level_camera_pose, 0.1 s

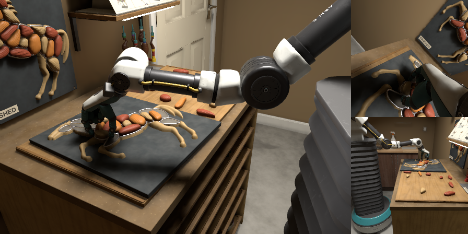R -214 421 699, 0 100 0, -97 0 23, 30, tips 15 16 125, 15 76 125, 6 44 67, -10 41 60, -22 41 54. Base. Camera 471, -1 47 88, 100 1 0
R446605425500600500403500523030t500500500i500500500m500500500r500500500l500500500 B500500500

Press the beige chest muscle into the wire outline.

R446605425500600500403500523031t500499500i500501500m500499505r500500503l500500502
